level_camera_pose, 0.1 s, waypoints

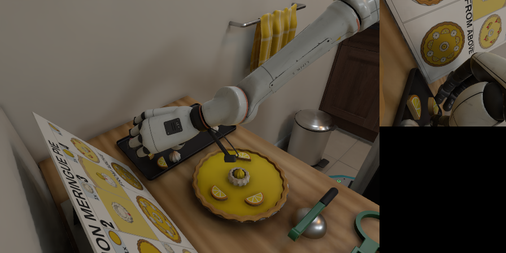R -145 466 523, -48 71 52, -85 -21 -49, 18, tips 20 46 176, 30 85 178, 6 84 178, -18 80 173, -39 82 155. Camera 1370, -3 60 80, 100 6 0
R464617381452571552415479451018t500500500i500500500m500500500r500500500l500500500

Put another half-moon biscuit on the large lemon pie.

R466613380448571548420479444003t501503499i500497499m500501500l500501500
